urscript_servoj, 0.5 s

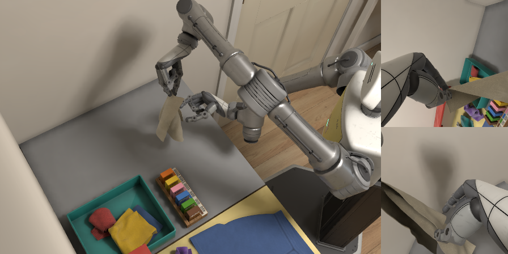R joints 45 9 -56 115 -31 -94 143, 624 73 202, 76 62 -21, 64 -77 0, 25, tips 14 22 134, 17 79 136, 7 47 80, -11 43 71. L joints 128 23 -113 50 -94 113 -129, 664 116 361, -34 62 -71, -82 -57 -10, 0, tips 18 -45 133, 18 -59 134, 7 -49 67, -11 -46 60. Torso joints 577. Base. Camera 452 919 1504, 9 -52 -85, -96 -26 6
servoj([0.7837, 0.1586, -0.9689, 2.0141, -0.5388, -1.6356, 2.4883]) # right
rq_move(194) # right
set_thumb([0.014, 0.022, 0.134]) # right
set_index([0.017, 0.079, 0.136]) # right
set_middle([0.007, 0.047, 0.080]) # right
set_ring([-0.011, 0.043, 0.071]) # right
servoj([2.2349, 0.4010, -1.9751, 0.8757, -1.6320, 1.9716, -2.2567]) # left
rq_move(255) # left
set_thumb([0.018, -0.045, 0.133]) # left
set_index([0.018, -0.059, 0.134]) # left
set_middle([0.007, -0.049, 0.067]) # left
set_ring([-0.011, -0.046, 0.060]) # left
set_torso([0.577])
set_base([0.000, 0.000, 0.0000])

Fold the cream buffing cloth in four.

servoj([0.8023, 0.1455, -0.9680, 1.9526, -0.5297, -1.6011, 2.5132]) # right
rq_move(199) # right
set_thumb([0.014, 0.024, 0.134]) # right
set_index([0.017, 0.078, 0.136]) # right
set_middle([0.006, 0.047, 0.080]) # right
servoj([2.2343, 0.4009, -1.9749, 0.8759, -1.6316, 1.9719, -2.2558]) # left
set_thumb([0.019, -0.059, 0.128]) # left
set_index([0.020, -0.044, 0.129]) # left
set_base([0.000, 0.000, 0.0004])
